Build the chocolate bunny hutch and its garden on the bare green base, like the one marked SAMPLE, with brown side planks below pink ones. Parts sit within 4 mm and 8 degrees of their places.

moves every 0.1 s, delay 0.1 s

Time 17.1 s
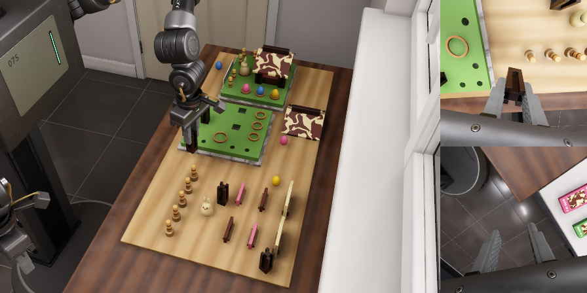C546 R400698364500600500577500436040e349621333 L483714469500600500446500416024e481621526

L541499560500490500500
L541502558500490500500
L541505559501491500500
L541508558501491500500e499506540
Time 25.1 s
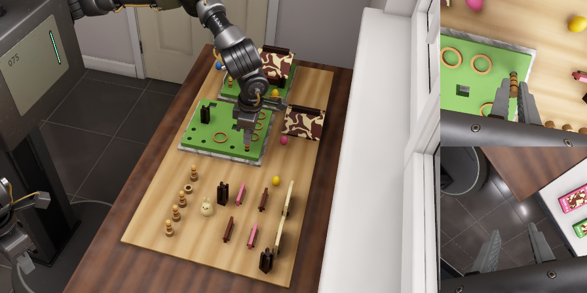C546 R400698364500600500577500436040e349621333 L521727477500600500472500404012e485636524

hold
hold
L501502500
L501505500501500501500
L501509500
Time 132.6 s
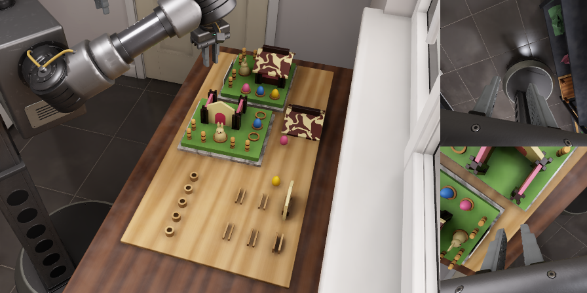C546 R495703534500600500415500448022e494615478 L398698609500600500564500423040e347610637

R529504439500514500500e512502442
R529504439500514500500e509504442
R529504440500514500500e507508443
R530505438499515500500e504509444
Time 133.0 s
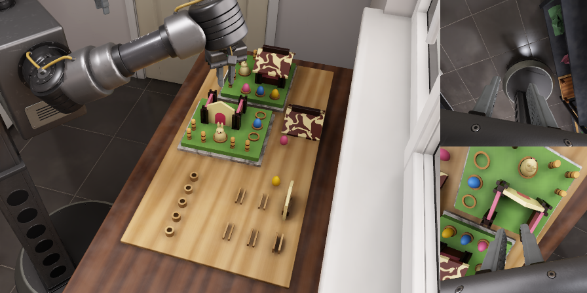C546 R506704511500600501407501464022e499616455 L398698609500600500564500423040e347610637

R529506439499514500500e501511447
R529506439499514500500e497510449
R529505440500514500500e495511451
R529505439500515500500e493511453
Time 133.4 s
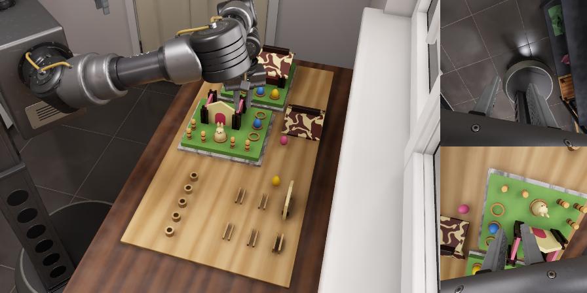C546 R518707487500600500401500483022e500620434 L398698609500600500564500423040e347610637

R529506440500514500500
R529508439499514500500
R529508439499514500500
R529508439499514500500
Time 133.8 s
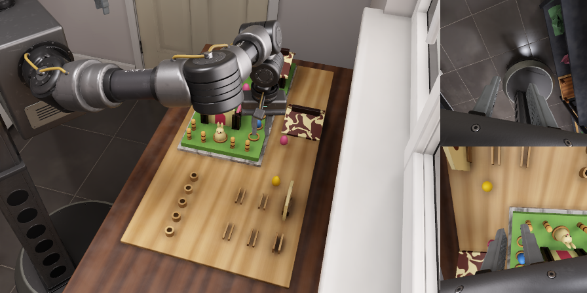C546 R529709464500600500400500502022e497625416 L398698609500600500564500424040e347610637

R529509440500514499500e491511474
R529511441500514499500
R526512447499513499500
R522512455499511500500
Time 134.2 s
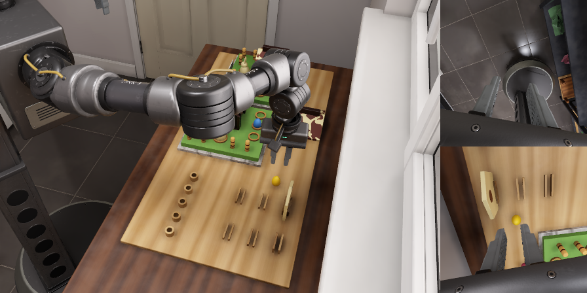C546 R540713440500600501402499521022e493630405 L398698609500600500564500423040e347610637

R516512469499507500500
R509511483500504499500
R504506494
R501502498
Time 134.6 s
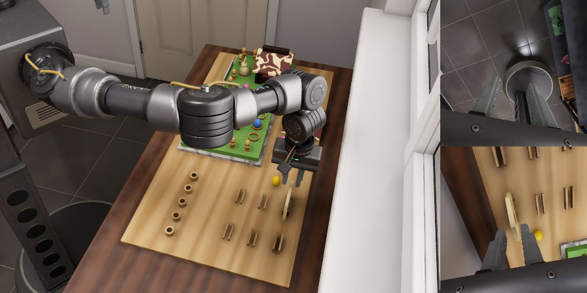C546 R546718429500600500405500530022e493634403 L398698609500600500564500423040e347610637

hold
hold
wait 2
R499505501
R499511501
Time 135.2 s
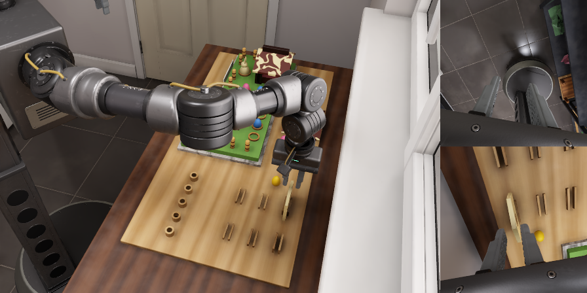C546 R546718429500600500405500530022e493634402 L398698609500600500564500423040e347610637

R499520501
R500524500
R500522500
R500515500500500500486
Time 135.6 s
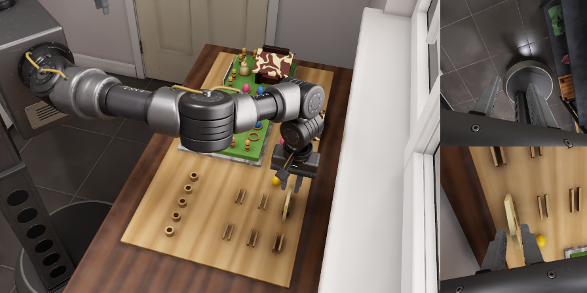C546 R545724430500600500404500530022e494637403 L398698609500600500564500423040e347610637

hold
R500502500
R500500500500500500500
R500497500
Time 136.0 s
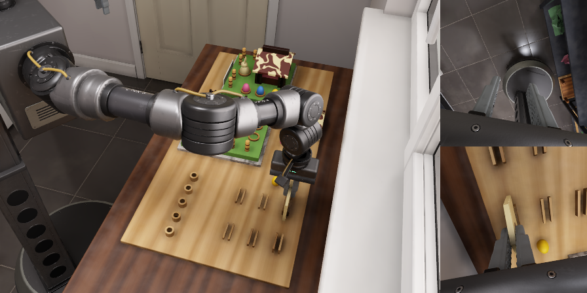C546 R546728429500600500404500530008e494639403 L398698609500600500564500423040e347610637

R500484500
R500469502
R496457511500496500500
R490454522500490500500
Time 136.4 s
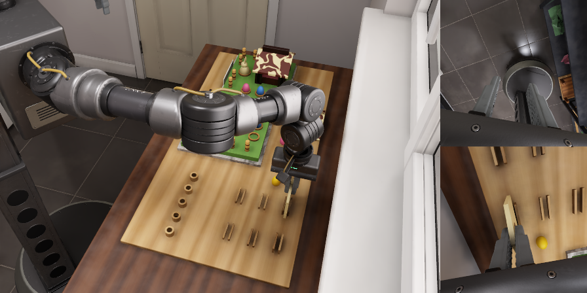C546 R546723429500600500404500530007e494637403 L398698609500600500564500423040e347610637

R485458537500482500500
R480465548499477500500
R478473556499473501500e504473524
R476478559500472501500e504469529
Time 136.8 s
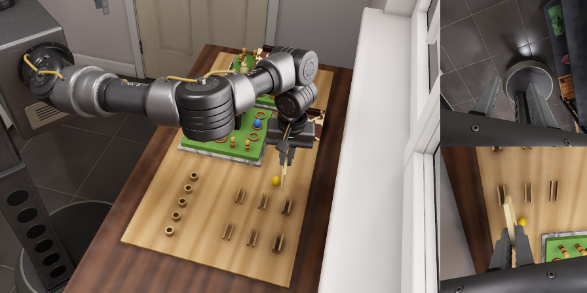C546 R541707442500600500401500510007e493630405 L398698609500600500564500424040e347610637

R475482560500471501500
R474485561500471500500
R475488562501470500500
R475491561501470501500
